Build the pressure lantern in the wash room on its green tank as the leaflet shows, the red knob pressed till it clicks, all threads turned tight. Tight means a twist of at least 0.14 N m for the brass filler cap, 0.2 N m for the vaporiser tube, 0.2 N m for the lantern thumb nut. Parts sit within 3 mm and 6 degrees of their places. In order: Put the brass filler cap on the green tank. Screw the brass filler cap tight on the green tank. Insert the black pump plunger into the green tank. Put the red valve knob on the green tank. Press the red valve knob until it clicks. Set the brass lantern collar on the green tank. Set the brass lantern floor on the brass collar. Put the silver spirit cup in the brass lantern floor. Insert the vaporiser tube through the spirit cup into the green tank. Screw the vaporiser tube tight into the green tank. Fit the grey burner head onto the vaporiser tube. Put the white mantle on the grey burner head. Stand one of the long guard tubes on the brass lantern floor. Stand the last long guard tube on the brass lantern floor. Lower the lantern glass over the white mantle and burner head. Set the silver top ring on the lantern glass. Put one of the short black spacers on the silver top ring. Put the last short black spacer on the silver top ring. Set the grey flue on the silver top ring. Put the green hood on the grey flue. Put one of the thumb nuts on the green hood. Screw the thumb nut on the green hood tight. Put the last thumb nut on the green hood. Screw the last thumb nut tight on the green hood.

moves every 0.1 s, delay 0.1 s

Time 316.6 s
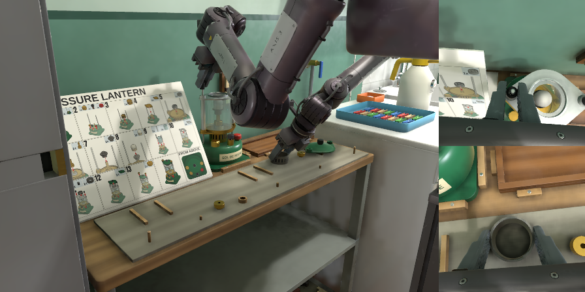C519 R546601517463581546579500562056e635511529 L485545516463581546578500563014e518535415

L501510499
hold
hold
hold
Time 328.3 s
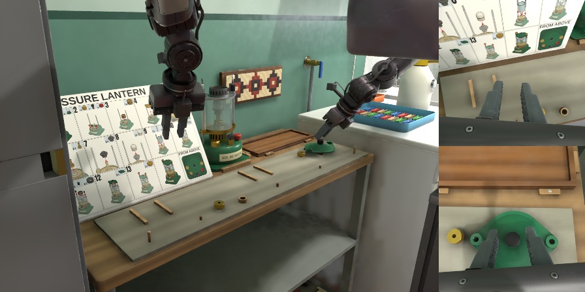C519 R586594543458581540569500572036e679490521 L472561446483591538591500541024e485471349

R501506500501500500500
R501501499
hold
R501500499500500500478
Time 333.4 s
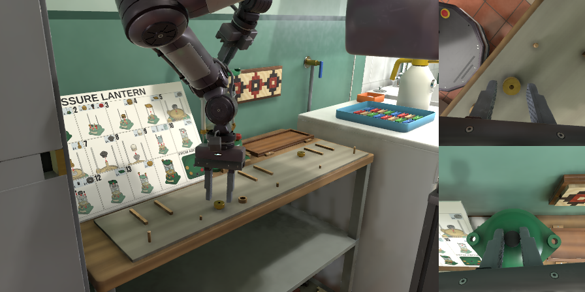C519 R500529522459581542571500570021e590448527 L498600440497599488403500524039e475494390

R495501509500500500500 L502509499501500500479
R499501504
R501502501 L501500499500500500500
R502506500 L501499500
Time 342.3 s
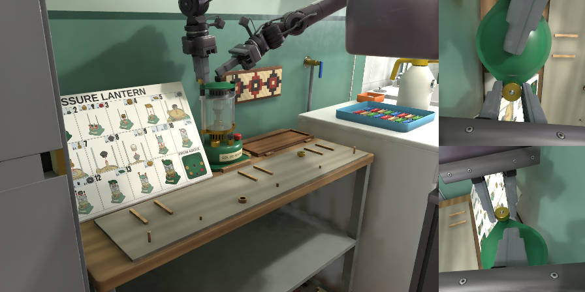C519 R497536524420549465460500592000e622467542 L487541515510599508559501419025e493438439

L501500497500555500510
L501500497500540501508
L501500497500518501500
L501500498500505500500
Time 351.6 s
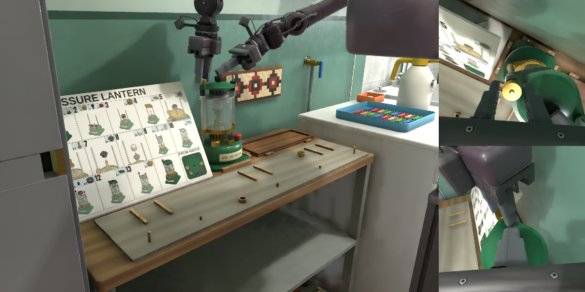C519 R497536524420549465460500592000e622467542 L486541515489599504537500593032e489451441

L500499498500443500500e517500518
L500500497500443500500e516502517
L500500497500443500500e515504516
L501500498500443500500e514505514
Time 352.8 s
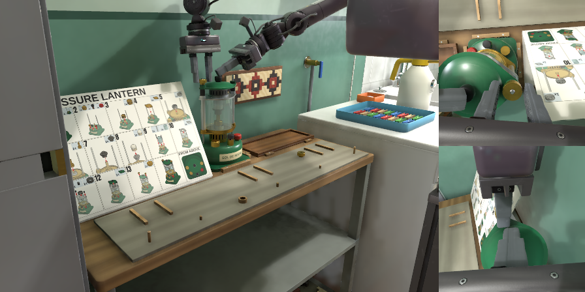C519 R497536524420549465460500592000e622467542 L487541514507599490419500441032e497452450

L501500498500515500500
L500499498500538500500e514491509
L500499498500551500500
L500499498500556500500
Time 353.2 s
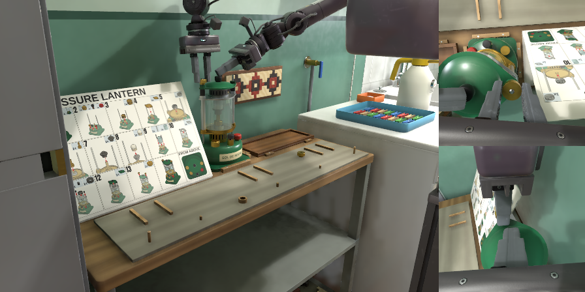C519 R497536524420549465460500592000e622467542 L487541514506599489410500457025e499450450

L500499498500557500500e507495503
L500499498500557500500e501498499
L500499498500557500500e496499496
L500499498500557500500e493499494
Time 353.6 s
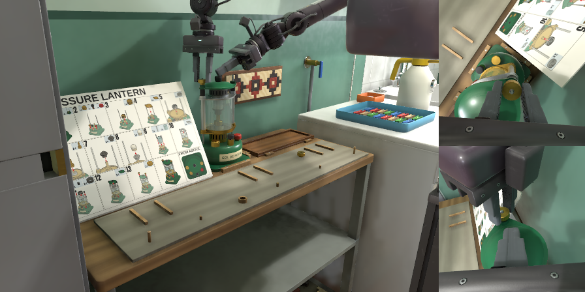C519 R497536524420548465460500592000e622467542 L487541514495599489409500541025e501446451

L500499498500557500500e492498492
L500499499500557500500e490499490
L500500499500557499500e487502489
L500499499500557499500e487501488
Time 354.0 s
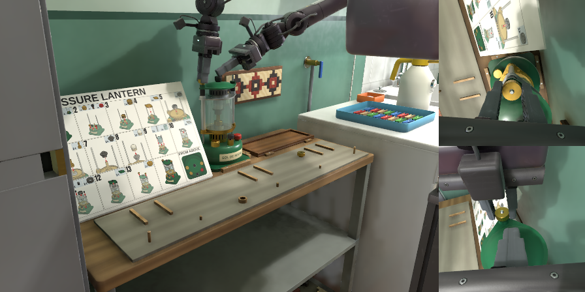C519 R497536524420549465460500592000e622467542 L487541515488599497473500596025e497444446

L500500499500557500500e489501489
L500500499500557500500e490500488
L500499499500557500500e490501489
L501499499500557500500
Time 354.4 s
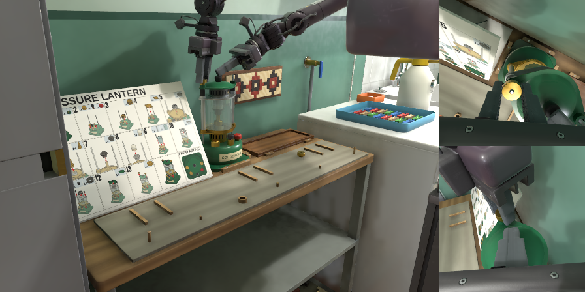C519 R497536524420549465460500592000e622467542 L487541515490599507557500582025e491443440

L501499499500557500500
L501499499500557500500
L501500499500557500500
L501499498500557500500
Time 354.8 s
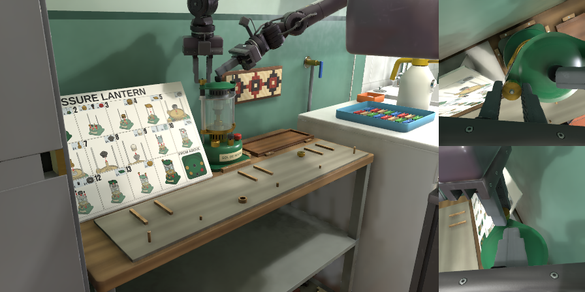C519 R497536524420549465460500592000e622467542 L487541515499599512600500508025e490440436

L501499498500556500500e508498509
L501499498499555500500e506504509
L501499498500555500500e506508512
L501499498500555500500e508507514
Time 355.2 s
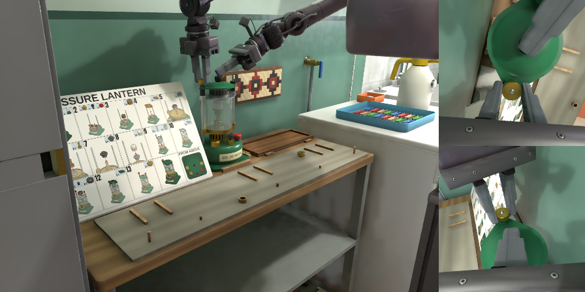C519 R497536524420549465460500592000e622467542 L487541515508599510578500438025e492439438

L501499498500553500500e510507516
L501499498500550500510
L501499498500535500508
L501499498500516500500
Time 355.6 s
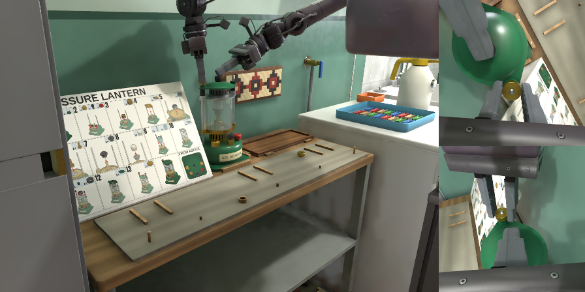C519 R497536524420549465460500592000e622467542 L487541515513599500498500400025e496439444

hold
L499500498
hold
L499500499
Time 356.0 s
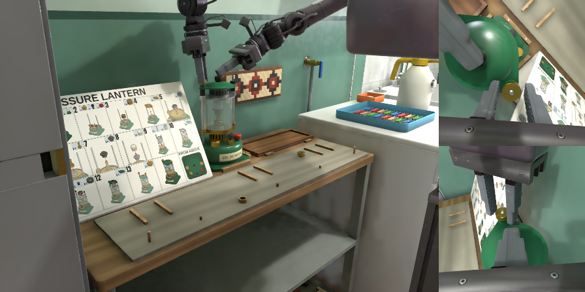C519 R498536524420549465460500592000e622467542 L487541514512599498484500401033e498439445

hold
hold
L500500499500479501500
L501500499501458501500e481515489
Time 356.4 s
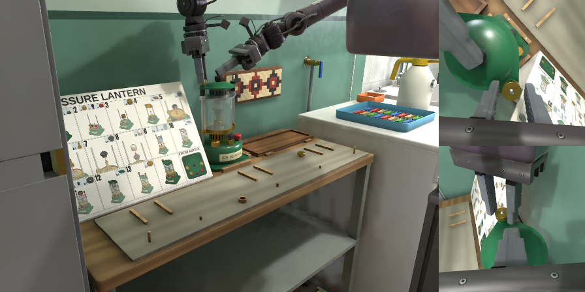C519 R497536524420549465460500592000e622467542 L487541515512599498484500401033e498439445

L501500499501448500500e474525485
L499500498500444499500
L498500499500443500500
L500499500500444500500
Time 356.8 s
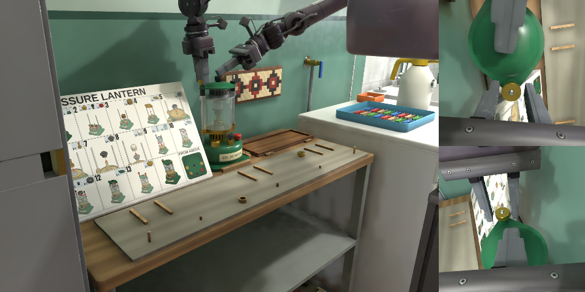C519 R497536524420549465460500592000e622467542 L487541515510599507555500417033e488446438

L501499500500445500500
L500500499500445500500
L500500499500444500500e499509502
L500499499500443500500
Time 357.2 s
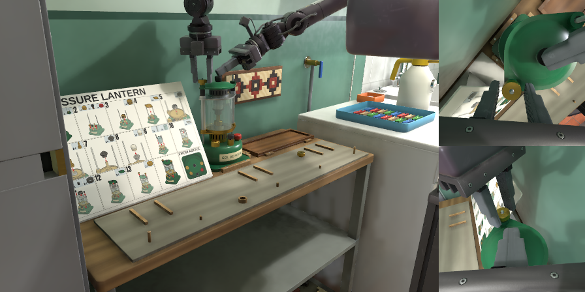C519 R497536524420549465460500592000e622467542 L487541515503599512597500477033e484452434

L500499499500443500500e506503510
L500500499500443500500e509499512
L500500499500443500500e512497515
L500499499500443500500e516493518
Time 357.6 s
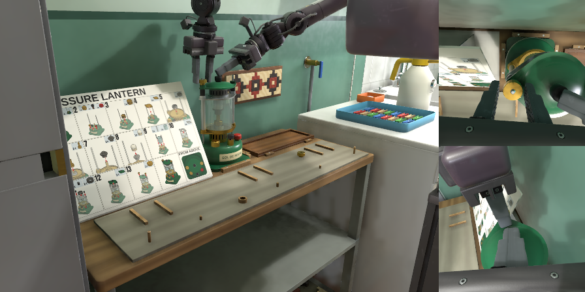C519 R497536524420549465460500592000e622467542 L486541515492599509573500568033e486453437

L500499498500443500500e518493520
L500500498500443501500e517498518
L500500498500443500500e517500518
L501499498500443500500e517500517
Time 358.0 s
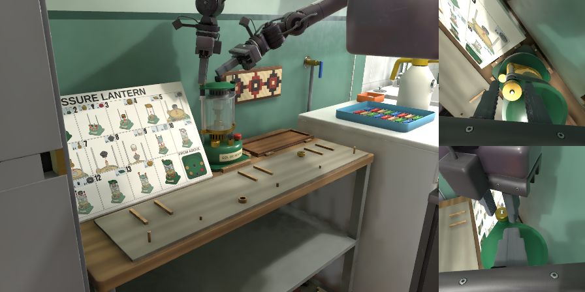C519 R497536524420549465460500592000e622467542 L486541515488599500505500600033e492450444

L500499498500442500500e516502516
L501500498500443500500e514505514
L501500498500443500500e511507511
L501500498500443500500e508506508
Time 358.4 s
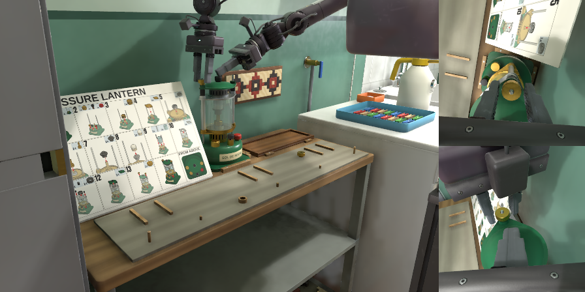C519 R497536524420549465460500592000e622467542 L487541514493599490419500559033e498450450

L500500497500443500500e505505506
L500499498500443500500e501505502
L501499498500446500500e497506499
L501500498500452500486e495505497
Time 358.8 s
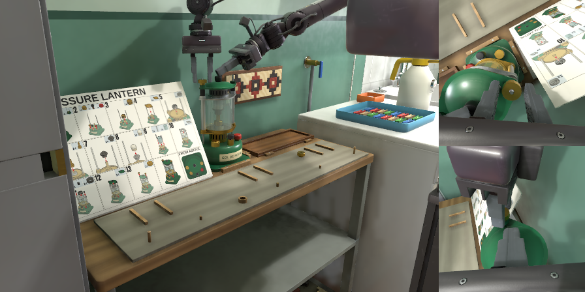C519 R497536524420549465460500592000e622467542 L487541514503599488403500475033e499451451

L500500498500469500500
hold
L501500498500515500500
L501500498500538500500
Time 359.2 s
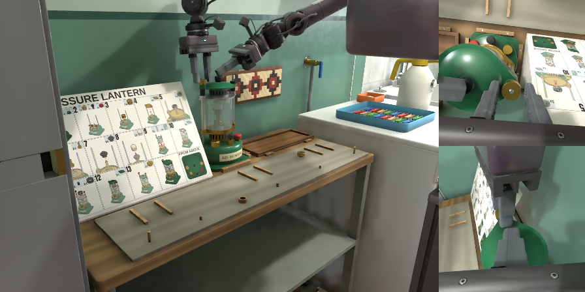C519 R497536524420549465460500592000e622467542 L487541514508599491425500434033e497452449

L500500498500551500500e515490509
L500500498501556500500
L500499498500557500500e508492503
L500499498500557500500e503496501
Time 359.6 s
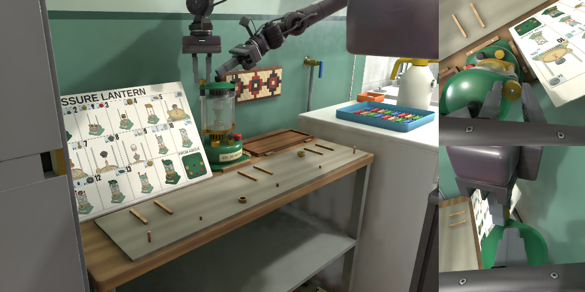C519 R498536524420549465460500592000e622467542 L487541514500599488400500498024e501447451

L500500499500557500500e498499498
L500500499500557500500e495499495
L500500499500557500500e492499493
L500500499500557500500e489500490
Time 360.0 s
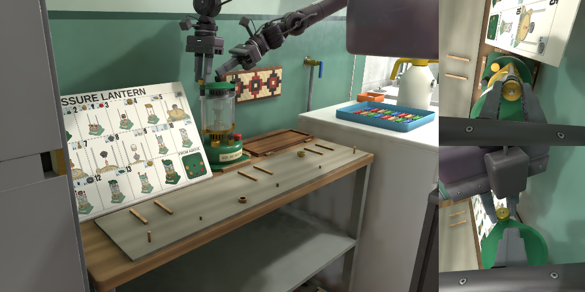C519 R497536524420549465460500592000e622467542 L487541514491599492435500576024e500445449

L500500499500557500500e487502489
L500500499500557499500e486503488
L501500499500557499500e488500488
L501499499500557500500e490499488
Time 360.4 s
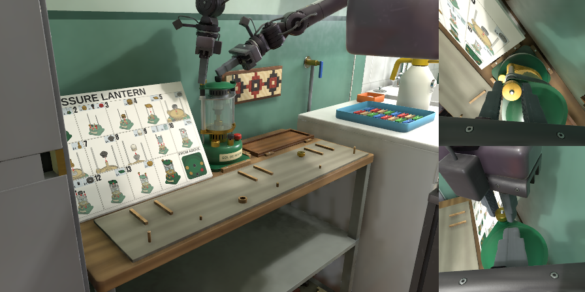C519 R497536524420549465460500592000e622467542 L486541515488599502517500599024e494444443

L501499499500558500500
L501500499500557500500
L501499499500557500500
L501499498500557500500
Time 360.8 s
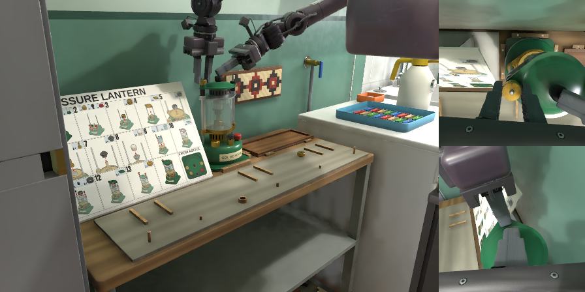C519 R497536524420549465460500592000e622467542 L487541515494599511587500550024e491441438

L501499498500556500500
L501499498500555500500e505498505
L501499498500555500500e504503507
L501499498500555500500e504506509
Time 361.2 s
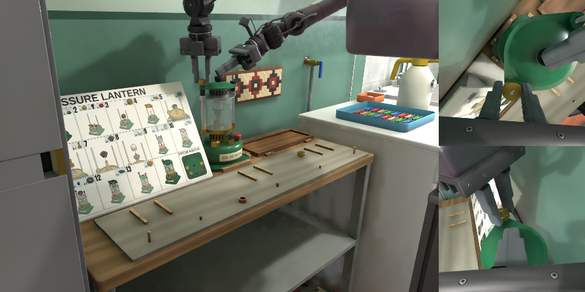C519 R497536524420549465460500592000e622467542 L487541515504599512594500467024e492438437

L501499498500554500500e506507512
L500500498500554501500e507509514
L500499498500553501500e509509516
L500500498500551500510
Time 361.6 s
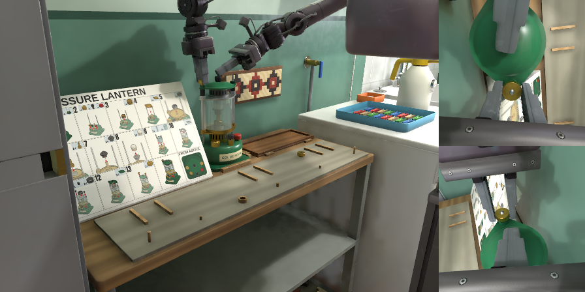C519 R497536524420549465460500592000e622467542 L487542515511599506548500412024e494440440

L500499498500537500508
L500499498500518500500
hold
hold
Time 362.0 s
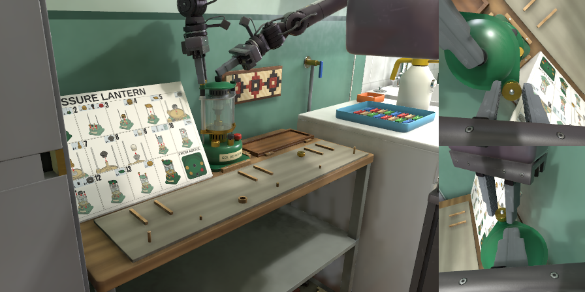C519 R498536524420549465460500592000e622467542 L487541515513599498484500401035e498439445

hold
hold
hold
hold
L500500499500479500500
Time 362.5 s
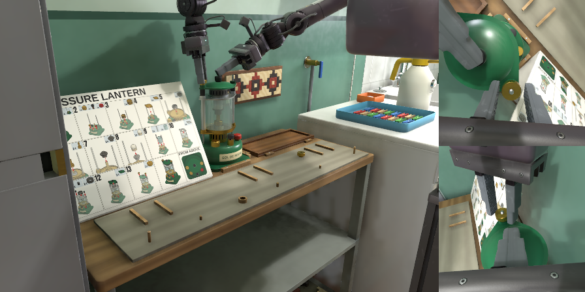C519 R497536524420549465460500592000e622467542 L487541514512599498484500401032e498439445

L501500499500458500500e481516490
L500500499500448500500
L499500498500445500500
L500500499500444500500
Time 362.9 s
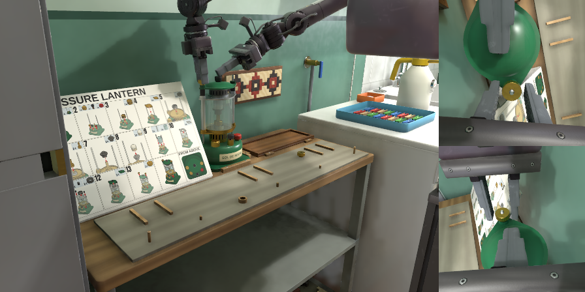C519 R497536524420549465460500592000e622467542 L487541515511599506546500411032e491443440

L500500499500443500500
L500499500500442500500
L500499500500443500500
L500500499500444500500
